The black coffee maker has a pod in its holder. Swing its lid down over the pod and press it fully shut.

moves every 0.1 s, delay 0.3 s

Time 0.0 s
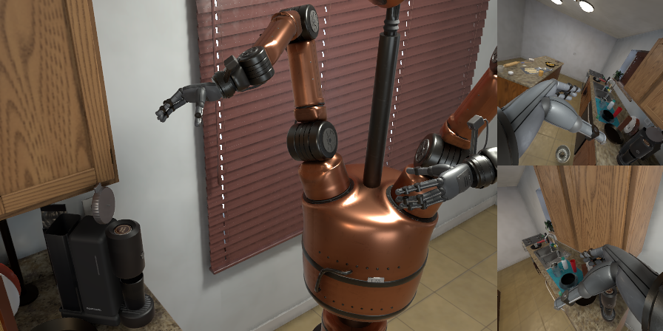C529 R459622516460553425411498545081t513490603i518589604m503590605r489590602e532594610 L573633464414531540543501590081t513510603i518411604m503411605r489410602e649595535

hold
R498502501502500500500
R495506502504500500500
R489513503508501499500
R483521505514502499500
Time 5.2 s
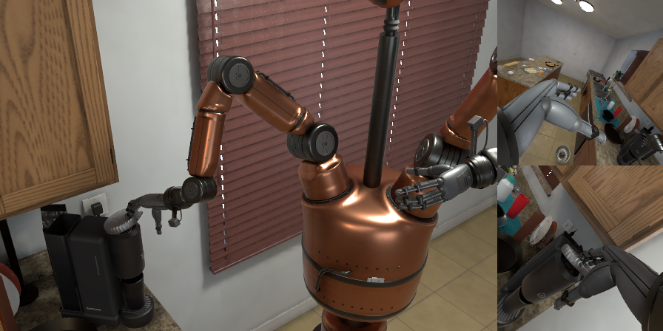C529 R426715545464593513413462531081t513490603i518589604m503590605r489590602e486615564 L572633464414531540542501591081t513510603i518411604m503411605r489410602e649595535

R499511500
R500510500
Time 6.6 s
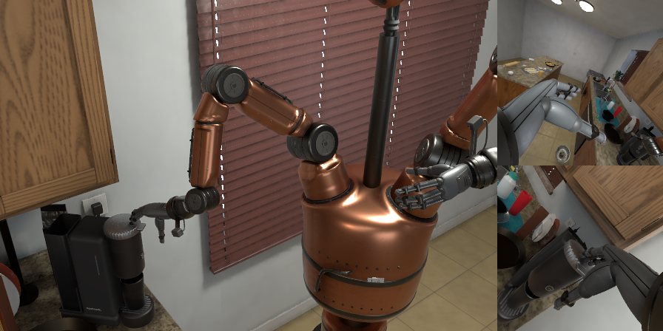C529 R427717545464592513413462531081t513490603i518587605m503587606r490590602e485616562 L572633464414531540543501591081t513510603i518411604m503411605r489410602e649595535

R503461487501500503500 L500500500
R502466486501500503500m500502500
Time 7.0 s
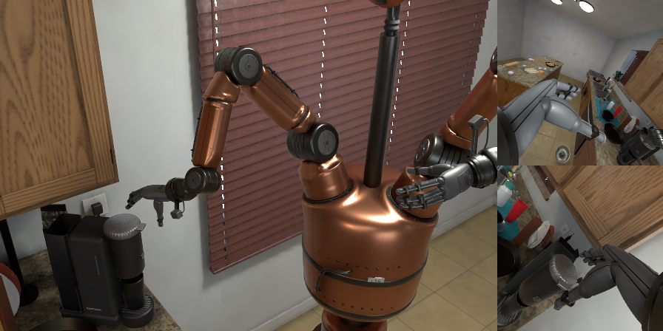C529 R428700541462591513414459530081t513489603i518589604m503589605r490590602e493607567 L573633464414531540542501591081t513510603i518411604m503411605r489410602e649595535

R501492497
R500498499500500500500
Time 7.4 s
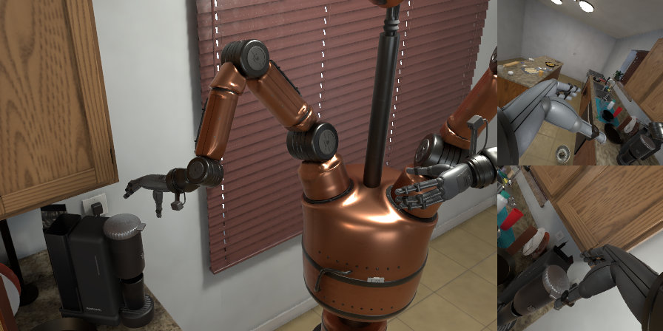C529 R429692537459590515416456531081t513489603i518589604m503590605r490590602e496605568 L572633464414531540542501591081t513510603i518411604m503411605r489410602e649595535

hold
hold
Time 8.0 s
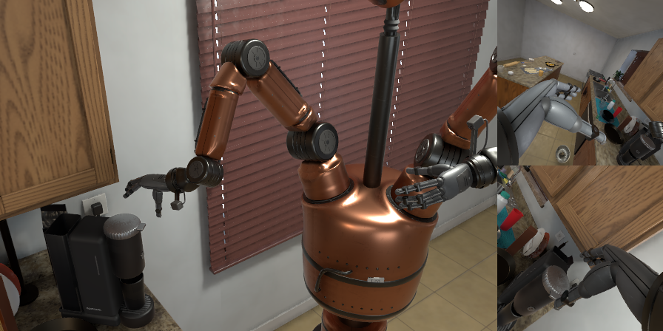C529 R428692537459590515415456530081t513489603i518589604m503590605r490590602e496605568 L572633464414531540542501591081t513510603i518411604m503411605r489410602e649595535

hold
hold
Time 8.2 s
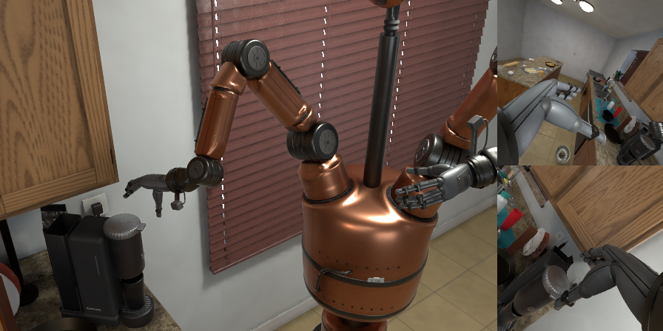C529 R428692537459590515415456530081t513489603i518589604m503590605r490590602e496605568 L572633464414531540542501591081t513510603i518411604m503411605r489410602e649595535

hold
hold
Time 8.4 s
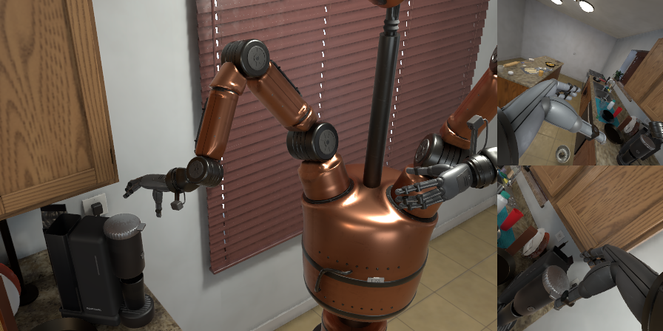C529 R428692537459590515415456530081t513489603i518589604m503590605r490590602e496605568 L572633464414531540542501591081t513510603i518411604m503411605r489410602e649595535

hold
hold
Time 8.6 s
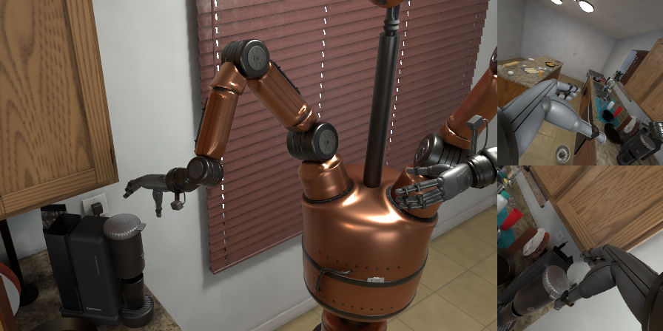C529 R428692537459590515415456530081t513489603i518589604m503590605r490590602e496605568 L572633464414531540542501591081t513510603i518411604m503411605r489410602e649595535

hold
hold
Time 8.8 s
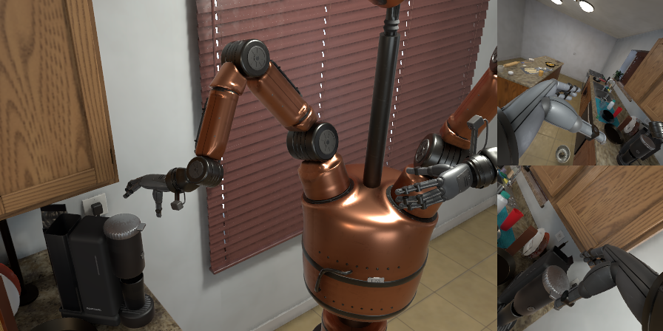C529 R428692537459590515415456530081t513489603i518589604m503590605r490590602e496605568 L572633464414531540542501591081t513510603i518411604m503411605r489410602e649595535

done
